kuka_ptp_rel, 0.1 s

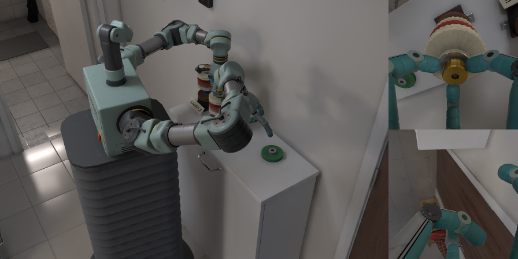R joints 137 52 -114 131 -115 100 -123, 433 -259 319, 41 -11 -91, 88 -22 42, 91, tips 0 27 98, 58 33 147, -58 33 147. L joints 89 31 -75 106 -134 131 133, 470 122 210, 0 0 -100, -25 97 0, 34, tips 0 25 133, 22 -13 133, -22 -13 133. Torso joints 450. Base. Camera -183 -1300 1307, 27 72 -64, 93 -37 -2

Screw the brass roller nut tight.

L: PTP_REL {A1 0.03, A2 -0.02, A3 -0.10, A4 -0.05, A5 0.10, A6 -0.06, A7 -0.34}
L: GRIP(29.2)
L: SET_thumb({thumb_x 0.0, thumb_y -4.7, thumb_z 0.2})
L: SET_index({index_x -3.8, index_y 1.9, index_z 0.4})
L: SET_middle({middle_x 4.1, middle_y 2.1, middle_z 0.0})
